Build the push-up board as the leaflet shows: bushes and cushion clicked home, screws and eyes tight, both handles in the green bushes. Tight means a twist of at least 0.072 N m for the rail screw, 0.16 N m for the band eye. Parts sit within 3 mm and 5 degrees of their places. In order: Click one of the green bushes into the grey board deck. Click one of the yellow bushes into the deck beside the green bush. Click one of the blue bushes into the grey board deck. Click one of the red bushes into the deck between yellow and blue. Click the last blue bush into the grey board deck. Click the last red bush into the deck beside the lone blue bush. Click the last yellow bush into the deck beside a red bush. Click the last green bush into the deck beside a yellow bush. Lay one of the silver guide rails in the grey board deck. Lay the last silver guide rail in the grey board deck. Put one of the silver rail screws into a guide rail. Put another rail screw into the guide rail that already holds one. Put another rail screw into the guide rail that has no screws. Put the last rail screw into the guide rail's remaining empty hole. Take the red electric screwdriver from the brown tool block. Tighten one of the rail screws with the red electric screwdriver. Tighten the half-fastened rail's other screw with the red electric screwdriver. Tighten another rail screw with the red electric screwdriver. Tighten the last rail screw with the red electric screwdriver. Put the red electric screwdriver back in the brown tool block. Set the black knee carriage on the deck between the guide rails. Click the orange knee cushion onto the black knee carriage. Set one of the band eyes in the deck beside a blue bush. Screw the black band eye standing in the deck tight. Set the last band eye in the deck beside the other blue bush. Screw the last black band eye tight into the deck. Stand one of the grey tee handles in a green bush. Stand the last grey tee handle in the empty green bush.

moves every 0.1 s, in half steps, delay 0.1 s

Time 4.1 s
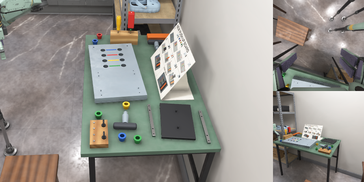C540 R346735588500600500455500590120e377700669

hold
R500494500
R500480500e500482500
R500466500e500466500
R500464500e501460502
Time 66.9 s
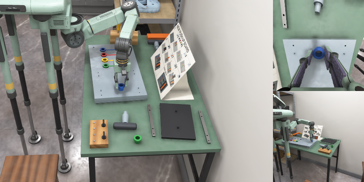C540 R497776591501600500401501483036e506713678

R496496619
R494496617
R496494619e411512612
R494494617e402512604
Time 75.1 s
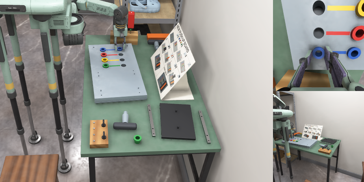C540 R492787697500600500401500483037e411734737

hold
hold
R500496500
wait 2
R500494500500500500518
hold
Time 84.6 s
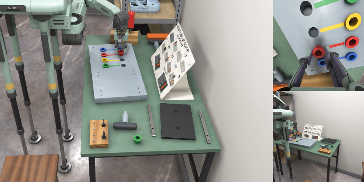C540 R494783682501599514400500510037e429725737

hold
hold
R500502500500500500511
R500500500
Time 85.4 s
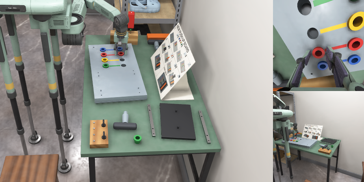C540 R494786682501599514400500510048e429726737

R500492503476500502500
R500496500
hold
hold
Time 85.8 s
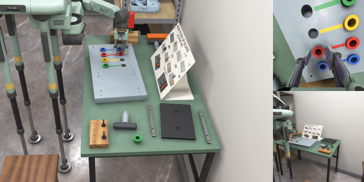C540 R494785683500600500401500510048e423731738

R500500500500500500472
R500500500
hold
R500504500
R500510500
R500516500
R500520500
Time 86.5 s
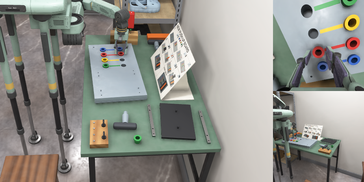C540 R494785683500600500401500510044e423732738

R498520501
R498516501
R500514503501500502500
hold
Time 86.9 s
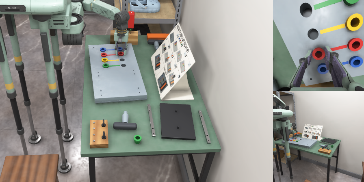C540 R494787682500600500401501510036e423733738

hold
R500498503
R500484503
R500482503
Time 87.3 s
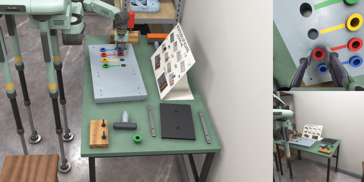C540 R494787682500600500401500510036e423733738

hold
hold
hold
R501498502500500500516
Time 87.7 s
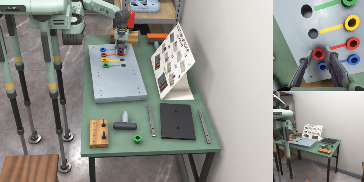C540 R494785683500600500401500510036e423731738

hold
hold
R500502500
R500510500
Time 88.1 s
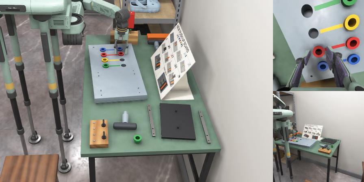C540 R494785683500600500401500510052e423731738

R499514498
R499512498
hold
hold
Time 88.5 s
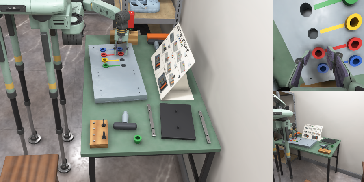C540 R494787683500600500401500510052e423732738

hold
R500500500502500499474
hold
R500500500500500500500
hold
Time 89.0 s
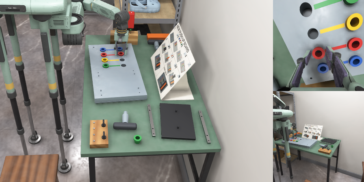C540 R494787683500600501401500510043e423732738

hold
hold
hold
hold
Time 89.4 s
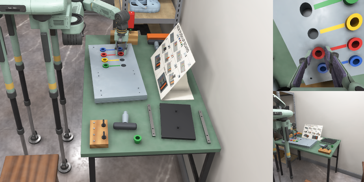C540 R494787683500600500401500510037e423732738

R501498502
R501496502
R500496500
hold
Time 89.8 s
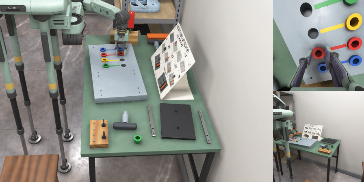C540 R494787683500600500401500510037e423732738

hold
R500498500500500500511
hold
R500498500
R500498500
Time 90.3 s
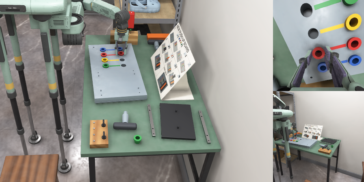C540 R494786683500600500401500510040e423732738

R500494500
R498490501
hold
hold
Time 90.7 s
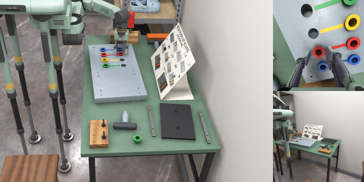C540 R494785683500600500401500510048e423731738

hold
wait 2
R500498500500500500472
hold
R500500500
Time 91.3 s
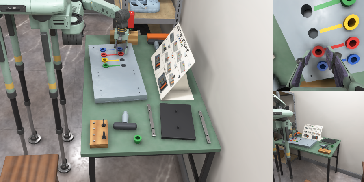C540 R494784683500600500401500510047e423731738

R500504500
R500512500
R500518500
R499522498
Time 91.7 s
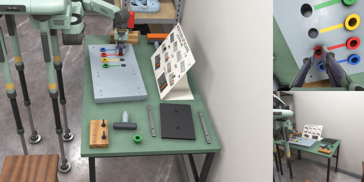C540 R494785683500600500401500510021e423731738

R500528500
R500528500
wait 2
R500512500
R500500500
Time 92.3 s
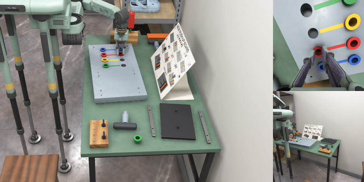C540 R494786683500600500401500510020e423732738

R499496498
hold
hold
hold
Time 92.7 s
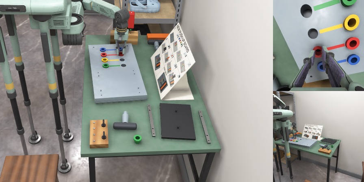C540 R494785683500600500401500510020e423731738

R503498500500500500532
hold
hold
R500502500
R500510500
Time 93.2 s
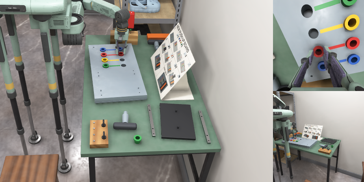C540 R494785683500600500401500510034e423731738

R500516500
hold
R500504500
hold
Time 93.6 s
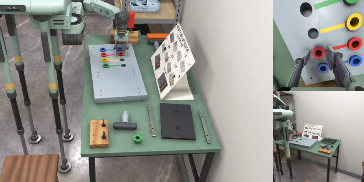C540 R494787683500600500401500510052e423732738

hold
R500500500500500500474
hold
hold
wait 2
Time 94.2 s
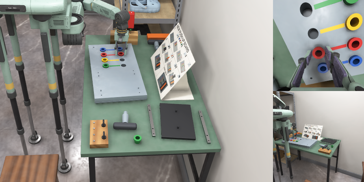C540 R494787683500600500401500510038e423732738

hold
hold
hold
hold
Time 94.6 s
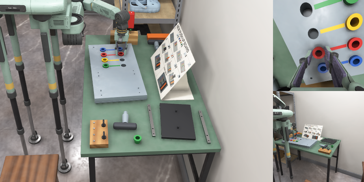C540 R494787683500600500401500510036e423732738

R500496500
hold
R498494501
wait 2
R500494500500500500518
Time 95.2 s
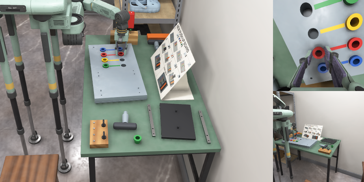C540 R494787683500600500401500510036e423732738

R500492500
hold
R500496500
R500492500
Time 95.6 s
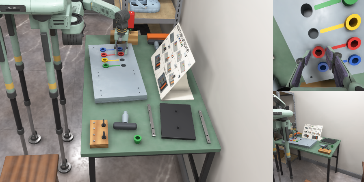C540 R494786683500600500401500510053e423731738

R504484502
R530472517503502500500
R558466532507504499500
R583476545509506498500
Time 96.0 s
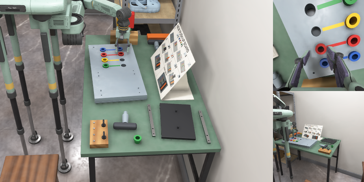C540 R498781685500600501401500511055e425730738

R595490553509508498500
R602496558509508498500
R602498558510508497500
R603498557512508495500
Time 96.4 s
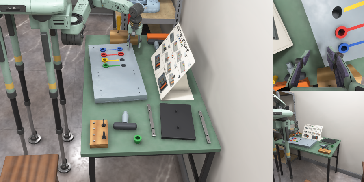C540 R518779696501600507401500516055e437726737

R603498557512508495500
R600498557510508497500
R604496558512508495500
R603498557512508495500
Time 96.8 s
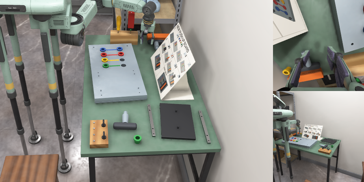C540 R539778708503599513402500522055e451725733

R603498557512510495500
R603498560512510495500
R602496558510508494500
R604496558510508494500
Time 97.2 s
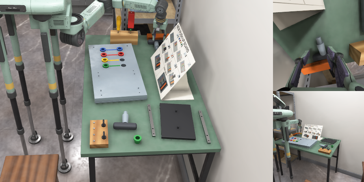C540 R560778719506598520404500528055e466724727

R603500557512508495500
R603506557513510497500
R598514554512510495500
R575536542509506495500
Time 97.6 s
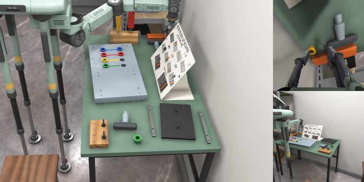C540 R581778731508596526406499533055e483726716

R547552528507502496500
R523544515
R510518505
hold
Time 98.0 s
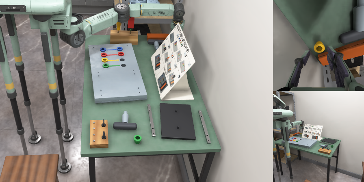C540 R589786736510595529406500535055e493731707

R498502501
hold
hold
R497522500
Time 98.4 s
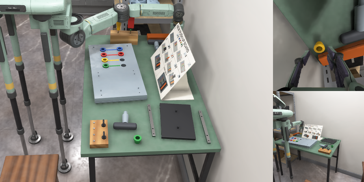C540 R589786736511595529406500535055e493731708

R494542500
R494538500
hold
hold
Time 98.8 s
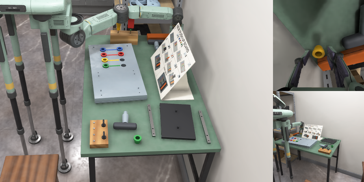C540 R588792736511595529406500535055e492734709

hold
R501500502500500500470
hold
R500500500
hold
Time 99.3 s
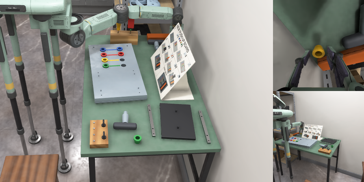C540 R589792736511595529406500535050e492734709

hold
hold
hold
hold
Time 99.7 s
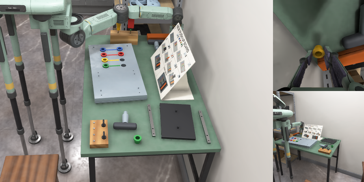C540 R588792736511595529406500535036e492734709

R499494498
R492466496
R479438491
R451436476497490500500e454470539
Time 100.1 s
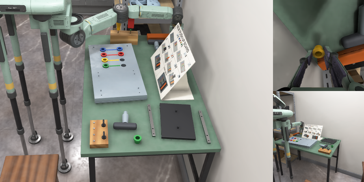C540 R588790735511595530406500535035e491733710

R421460462498480501500e439476552
R403480454498476501500
R398492450498478501500
R396496449497478503500
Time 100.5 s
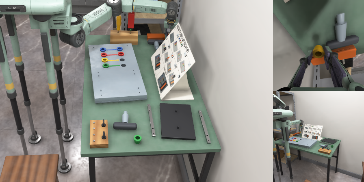C540 R574780729509595531403501525035e479726719

R396498449498476504500
R401498445498476504500
R403500441498476501500
R402498436498476501500
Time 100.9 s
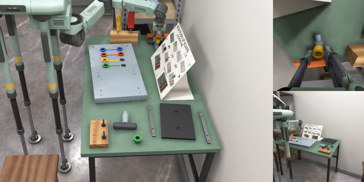C540 R553779718504595531400501510035e465723727

R406498435498478501500
R411498431498478504500e469464503
R411498426498476504500e475458498
R415498425497476503500
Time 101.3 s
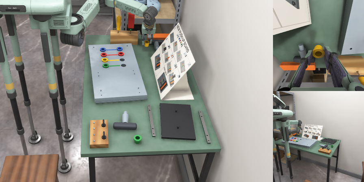C540 R534779705499595531400501494035e456719730

R419498419498476501500
R421498415498476501500
R424496413498476501500
R425498414497476503500
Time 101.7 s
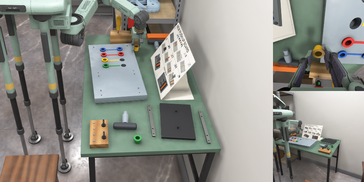C540 R517778689494595531402501478035e453713730

R425500414497476503500
R433508423498480501500
R442514431498484501500
R465514459498490501500
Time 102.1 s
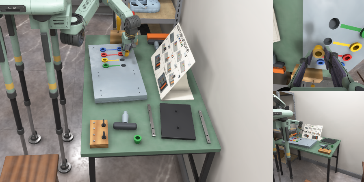C540 R502778672489595529407501463035e456710727

R487510482
R500504497498498501500
hold
hold
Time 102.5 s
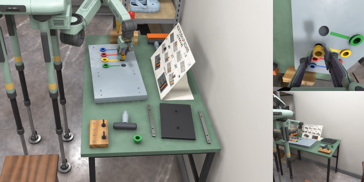C540 R497780667487595528409500459035e458709726

hold
R499506498
R499510498501500502500
R499512498
R500510500
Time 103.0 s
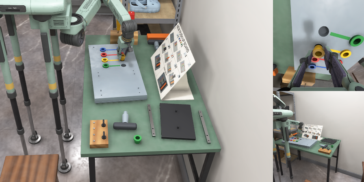C540 R497781667487595528409500459035e459710726

R500508500
hold
hold
hold
